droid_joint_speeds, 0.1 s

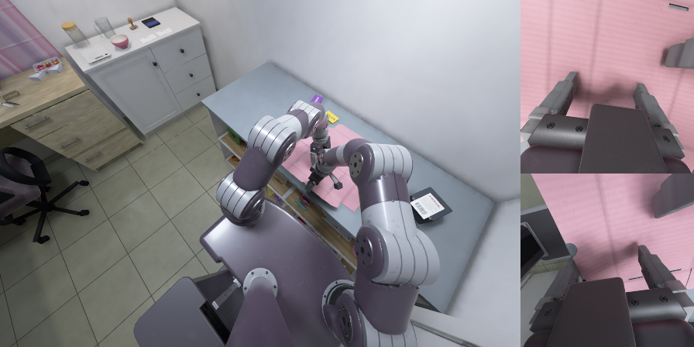R joints -40 51 20 81 -4 27 -44, 407 94 33, 4 -1 -100, 100 -3 4, 94. L joints 6 51 46 40 30 49 -118, 540 153 19, 0 -38 -93, -100 2 0, 93. Torso joints 734. Base. Camera -17 45 790, 32 31 -89, 70 -71 0

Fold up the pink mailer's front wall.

[0.18, -0.27, 0.04, 0.20, 0.51, -0.24, -0.62, 0.00, 0.01, 0.03, -0.03, -0.02, -0.01, 0.02, 0.01, 0.00, 0.000, 0.000, 0.000, 0.00]
